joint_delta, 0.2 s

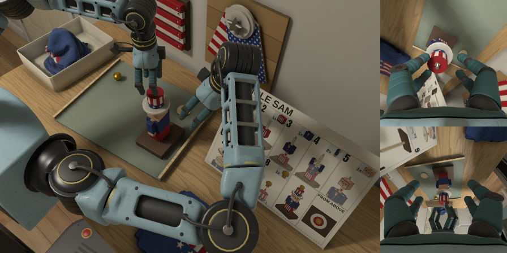R joints 90 83 -68 114 -65 94 45, 401 -298 300, 7 37 -93, -99 17 0, 87, tips 19 -52 131, 19 51 131, -19 51 131, -19 -52 132. L joints 117 -8 -106 69 -57 82 97, 438 -111 262, 0 -1 -100, 89 45 -1, 49, tips 19 33 131, 19 -33 131, -19 -33 131, -19 33 131. Torso joints 701. Base. Camera -70 -560 935, 51 32 -80, 53 -85 -1

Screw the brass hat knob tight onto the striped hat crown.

R500499500499500500500501t500500500i500500500m500501500r500500500 L508580489543494509476500t500500500i500500500
